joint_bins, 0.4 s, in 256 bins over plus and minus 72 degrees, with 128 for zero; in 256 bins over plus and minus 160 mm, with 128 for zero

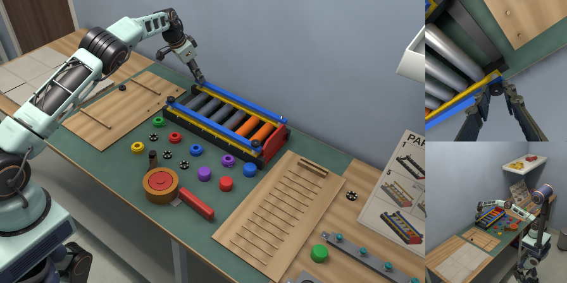R joints -1 66 26 46 -46 55 51, 809 80 115, 40 -16 -90, 37 93 0, 27. Torso joints 370. Base. Camera -102 -668 924, 57 42 -70, 61 -79 2

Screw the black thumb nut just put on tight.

122 133 124 116 130 138 141 0 128 128 128 128
